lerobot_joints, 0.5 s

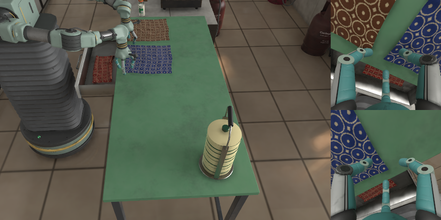R joints 88 19 -104 64 -116 93 -9, 617 -156 839, 1 -6 -100, -89 -45 2, 69, tips 0 -43 147, 36 21 147, -37 21 147. L joints 82 17 -91 59 -130 102 -21, 628 146 839, 2 6 -100, 85 -53 -2, 68, tips 0 42 146, 36 -21 147, -36 -21 147. Torso joints 343. Base. Camera 767 -1421 1847, 5 67 -74, 100 -7 1
{"right_j1.pos": 87.6, "right_j2.pos": 19.2, "right_j3.pos": -103.8, "right_j4.pos": 63.7, "right_j5.pos": -116.4, "right_j6.pos": 92.8, "right_j7.pos": -9.5, "right_grip.pos": 48, "right_thumb_x.pos": 0.0, "right_thumb_y.pos": -42.6, "right_thumb_z.pos": 147.0, "right_index_x.pos": 36.5, "right_index_y.pos": 21.2, "right_index_z.pos": 146.9, "right_middle_x.pos": -36.7, "right_middle_y.pos": 21.4, "right_middle_z.pos": 146.5, "left_j1.pos": 81.8, "left_j2.pos": 17.0, "left_j3.pos": -91.0, "left_j4.pos": 58.9, "left_j5.pos": -130.1, "left_j6.pos": 101.9, "left_j7.pos": -21.0, "left_grip.pos": 48, "left_thumb_x.pos": 0.0, "left_thumb_y.pos": 42.0, "left_thumb_z.pos": 146.1, "left_index_x.pos": 36.3, "left_index_y.pos": -21.2, "left_index_z.pos": 146.6, "left_middle_x.pos": -36.4, "left_middle_y.pos": -21.2, "left_middle_z.pos": 146.6, "t1.pos": 342.6, "forward.pos": 0.0, "left.pos": 0.0, "turn_left.pos": 0.0}

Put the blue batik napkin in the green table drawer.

{"right_j1.pos": 86.4, "right_j2.pos": 16.4, "right_j3.pos": -103.9, "right_j4.pos": 56.4, "right_j5.pos": -115.2, "right_j6.pos": 92.5, "right_j7.pos": -13.8, "right_grip.pos": 49, "right_thumb_x.pos": 0.0, "right_thumb_y.pos": -42.8, "right_thumb_z.pos": 147.0, "right_index_x.pos": 36.6, "right_index_y.pos": 21.4, "right_index_z.pos": 146.9, "right_middle_x.pos": -37.4, "right_middle_y.pos": 21.6, "right_middle_z.pos": 146.5, "left_j1.pos": 81.3, "left_j2.pos": 13.8, "left_j3.pos": -91.3, "left_j4.pos": 50.9, "left_j5.pos": -129.1, "left_j6.pos": 100.8, "left_j7.pos": -25.1, "left_grip.pos": 48, "left_thumb_x.pos": 0.0, "left_thumb_y.pos": 42.1, "left_thumb_z.pos": 146.1, "left_index_x.pos": 36.5, "left_index_y.pos": -21.4, "left_index_z.pos": 146.6, "left_middle_x.pos": -37.3, "left_middle_y.pos": -21.4, "left_middle_z.pos": 146.5, "t1.pos": 342.6, "forward.pos": 0.0, "left.pos": 0.0, "turn_left.pos": 0.0}
